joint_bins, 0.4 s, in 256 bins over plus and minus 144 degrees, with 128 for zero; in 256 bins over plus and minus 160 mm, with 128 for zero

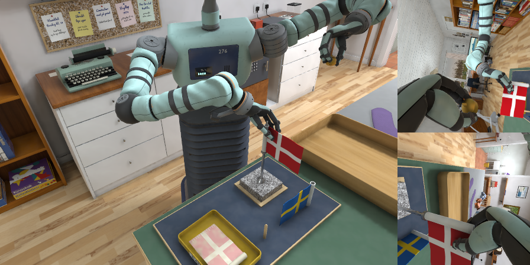R joints 78 30 -51 97 -115 66 93, 495 110 241, 58 39 -72, -61 79 -6, 1, tips 13 33 105, 17 47 106, 3 45 106. L joints 83 120 -61 121 -26 47 77, 422 278 417, 60 -29 -74, -4 92 -39, 17, tips 13 -24 104, 20 -55 105, 5 -52 105. Torso joints 228. Base. Camera 1079 -129 689, -82 4 -57, 10 99 -6

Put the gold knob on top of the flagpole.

128 129 128 130 128 129 129 62 128 118 128 128 137 128 128 137 128 128 128 128 128 128 128 128 7 128 128 128 128 128 128 128 128 128 128 128 128 128
